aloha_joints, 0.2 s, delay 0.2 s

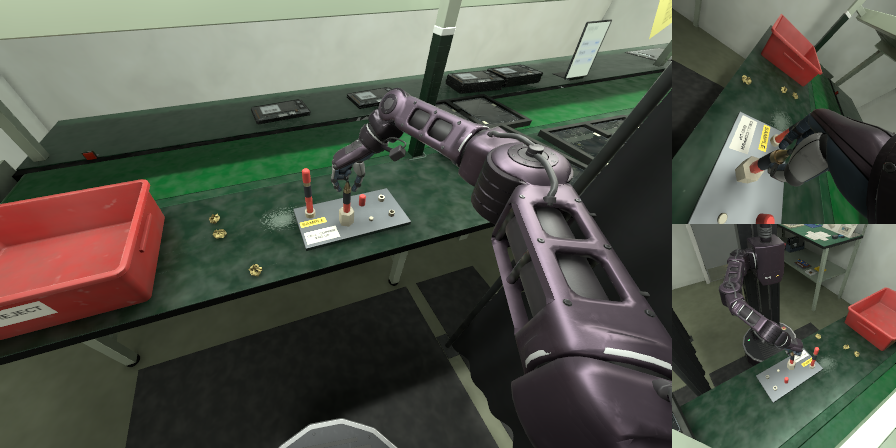R joints 91 27 -94 49 126 -70 -66, 609 -119 880, 0 0 -100, 16 99 0, 12, tips 13 22 104, 13 57 105, 5 36 62, -8 34 55, -18 33 48. Torso joints 549. Camera 124 -21 1274, 68 -10 -72, -15 -99 -1
[1.586, 0.479, -1.642, 0.857, 2.198, -1.230, -1.145, 0.15, 0.013, 0.022, 0.104, 0.013, 0.057, 0.105, 0.005, 0.036, 0.062, -0.008, 0.034, 0.055, -0.018, 0.033, 0.048, 0.549]

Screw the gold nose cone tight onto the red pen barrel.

[1.582, 0.459, -1.631, 0.810, 2.204, -1.273, -1.203, 0.11, 0.013, 0.025, 0.104, 0.013, 0.053, 0.105, 0.005, 0.037, 0.062, -0.008, 0.034, 0.055, -0.017, 0.032, 0.050, 0.549]
